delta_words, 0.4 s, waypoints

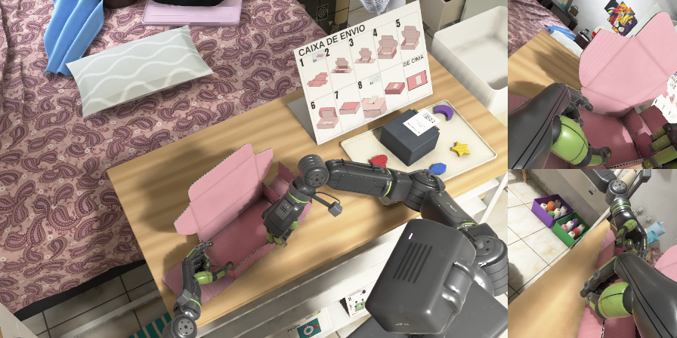R 4 1295 697, -3 100 -2, -78 -3 -62, 0, tips 15 46 122, 24 47 124, 6 48 124, -11 43 56, -22 42 51. L -158 1282 653, 75 19 64, 65 -2 -76, 41, tips 16 -9 124, 16 -87 125, 7 -44 74, -10 -40 66, -21 -39 59. Base. Camera 1347, -4 81 58, 100 5 0

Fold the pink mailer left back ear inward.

R left 1 away 1 tipaway 0t505529483i494486493m499485490r500500500l500500500 L right 5 down 12 tipaway 0 open 8t482507497i499497499m499500500r500500501l500500500 B500500500
